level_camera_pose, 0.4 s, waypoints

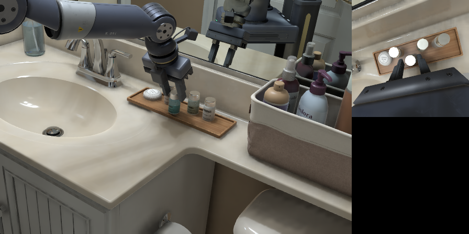R 33 517 1018, 24 91 34, 82 0 -57, 38. Camera 578, 4 50 87, 100 -7 0
R508629505524591534582500443038

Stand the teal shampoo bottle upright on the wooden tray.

R506616501524591534582500443038
